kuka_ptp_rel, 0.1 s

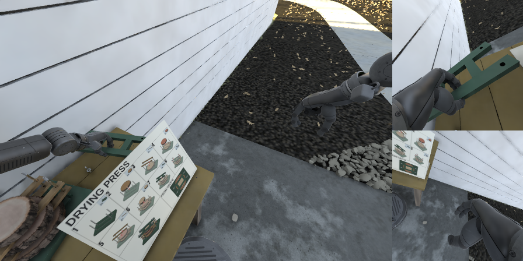R joints 86 79 -72 108 96 -79 -6, 399 -369 336, -17 -12 -98, 80 56 -21, 54, tips 15 12 124, 24 81 126, 6 81 126, -10 40 66, -21 39 60. L joints 81 68 -110 93 63 -27 32, 498 384 110, 2 0 -100, -98 19 -2, 24, tips 15 -27 124, 23 -66 126, 7 -66 126, -10 -41 57, -21 -41 51. Torso joints 394. Base. Camera 71 -3 685, 68 -3 -73, -4 -100 0

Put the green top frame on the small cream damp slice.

L: PTP_REL {A1 0.39, A2 2.35, A3 1.54, A4 3.88, A5 -4.06, A6 -4.56, A7 6.31}
L: GRIP(9.2)
L: SET_little({little_x -0.7, little_y -1.7, little_z -1.6})
